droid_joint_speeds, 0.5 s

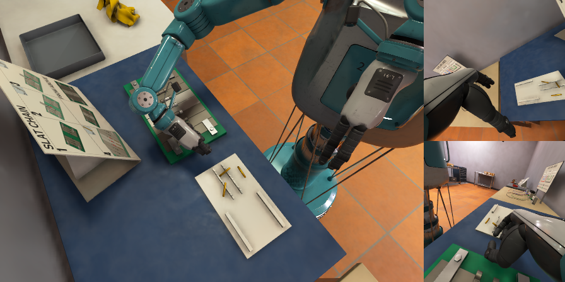R joints 22 61 -32 79 119 -78 -60, 351 -339 50, -39 35 -85, 49 86 12, 5, tips 18 32 107, 18 62 108, 6 44 74. L joints 101 -1 -76 117 67 -115 109, 341 -58 322, 0 0 -100, -100 0 0, 96, tips 15 12 123, 21 -106 124, 4 -106 125. Torso joints 374. Base. Camera 644 -133 702, -42 -26 -87, -50 87 -2

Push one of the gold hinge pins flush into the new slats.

[0.26, -0.48, -0.15, -0.25, -0.17, 0.00, 0.15, 0.94, 0.000, 0.000, 0.000, 0.000, 0.000, 0.000, 0.000, 0.000, 0.000, 0.00, 0.00, 0.00, 0.00, 0.00, 0.00, 0.00, 0.00, 0.000, 0.000, 0.000, 0.000, 0.000, 0.000, 0.000, 0.000, 0.000, 0.000, 0.000, 0.000, 0.000]
